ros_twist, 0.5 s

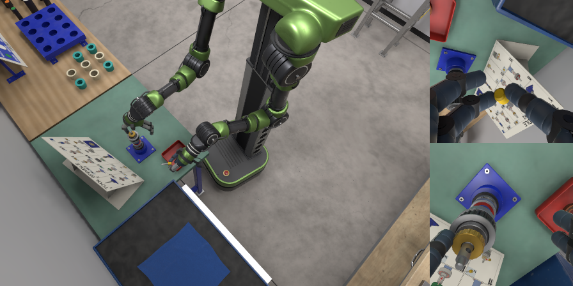R 582 -80 1051, 0 0 -100, -89 46 -1, 99, tips 0 -57 147, 12 59 146, -12 59 147. L 524 182 1131, 51 -27 -82, 75 61 26, 12, tips 0 12 146, 12 -24 147, -12 -11 147. Base. Camera 592 595 2257, -23 -33 -92, -86 51 3

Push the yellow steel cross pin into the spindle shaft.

right_twist: {linear: {x: -0.019, y: 0.039, z: 0.000}, angular: {x: -0.01, y: 0.01, z: 0.03}}
right_gripper: {position: 0.100}
right_thumb: {thumb_x: 0.000, thumb_y: -0.008, thumb_z: -0.003}
right_index: {index_x: 0.000, index_y: 0.000, index_z: 0.000}
right_middle: {middle_x: 0.000, middle_y: 0.000, middle_z: 0.000}
left_twist: {linear: {x: 0.000, y: 0.001, z: 0.000}, angular: {x: 0.00, y: 0.00, z: 0.00}}
left_gripper: {position: 0.000}
left_thumb: {thumb_x: 0.000, thumb_y: 0.000, thumb_z: 0.000}
left_index: {index_x: 0.000, index_y: 0.000, index_z: 0.000}
left_middle: {middle_x: 0.000, middle_y: 0.000, middle_z: 0.000}
cmd_vel: {linear: {x: 0.000, y: 0.000}, angular: {z: 0.000}}
